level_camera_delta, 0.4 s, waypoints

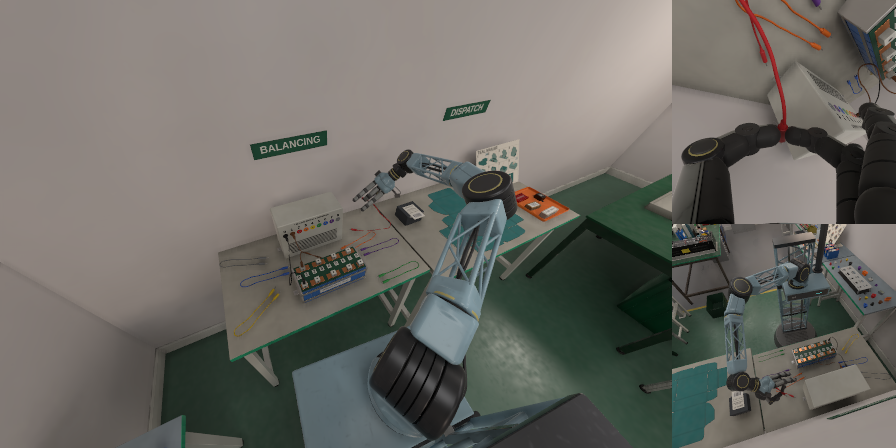R 153 733 917, -65 75 -5, -39 -40 -83, 4, tips 0 -16 158, 30 100 174, 0 11 160, -30 100 174. Camera 953, 0 71 71, 100 0 0

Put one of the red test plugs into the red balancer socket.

R530390460475531521496t500514491i500502498m500478486r500503498
